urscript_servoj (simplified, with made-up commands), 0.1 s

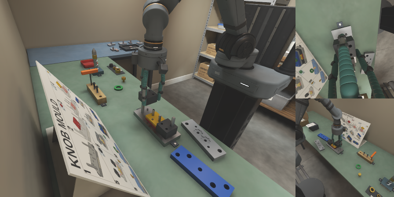R joints -12 35 24 118 -11 44 25, 505 -93 928, -1 1 -100, -87 -49 0, 68. Torso joints 762. Base. Camera 833 315 1266, -52 -66 -55, -81 58 7
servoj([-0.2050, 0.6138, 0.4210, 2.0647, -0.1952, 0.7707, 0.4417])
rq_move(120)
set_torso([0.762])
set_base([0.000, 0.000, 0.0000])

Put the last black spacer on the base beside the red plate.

servoj([-0.2078, 0.6181, 0.4323, 2.0715, -0.1889, 0.7484, 0.4459])
rq_move(141)
set_base([0.000, 0.000, 0.0001])
